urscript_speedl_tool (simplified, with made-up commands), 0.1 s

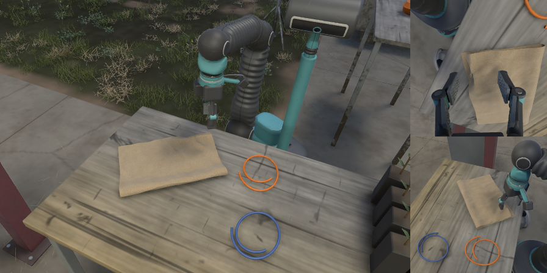R 31 561 705, 0 100 -1, 18 -1 -98, 62. Camera 662, 2 67 74, 100 -3 0

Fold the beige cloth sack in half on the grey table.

speedl(in_tool([-0.003, -0.080, -0.064, 0.03, 0.03, 0.00]), a=5)
rq_move(45)
